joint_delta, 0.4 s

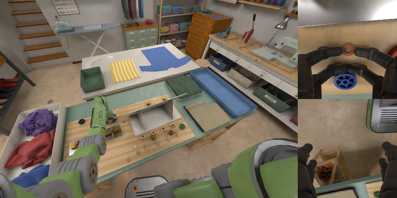R joints 85 -48 83 75 125 142 -51, 106 -496 159, 0 0 -100, 0 100 0, 126, tips 18 -74 147, 18 74 147, -18 74 147, -18 -74 147. L joints 8 30 6 51 147 105 61, 591 269 7, 0 0 -100, -21 98 0, 18, tips 18 18 130, 18 -16 130, -18 -7 131, -18 7 131. Torso joints 805. Base. Camera 109 -8 828, 64 -7 -76, -10 -99 0

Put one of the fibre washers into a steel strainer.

Ri500500500m500500500r500500500 L500497504504496508496484t500495498i500507497m500504497r500495497 B500500500
